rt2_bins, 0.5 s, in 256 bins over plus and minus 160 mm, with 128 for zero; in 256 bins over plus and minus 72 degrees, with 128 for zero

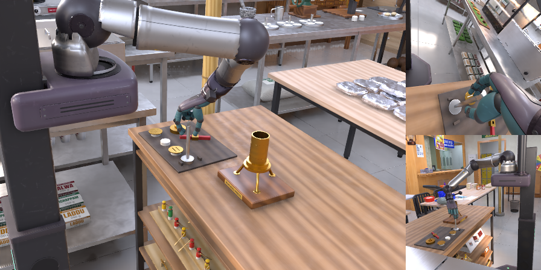R 428 202 125, -1 0 -100, -72 69 0, 27, tips 15 26 125, 24 68 126, 6 68 125, -10 40 66, -22 40 59. Base. Camera -172 -894 750, 46 77 -45, 87 -49 5

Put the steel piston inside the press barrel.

0 128 128 128 128 128 128 209 128 132 127 128 124 128 128 124 128 128 128 129 129 127 129 128 128 128
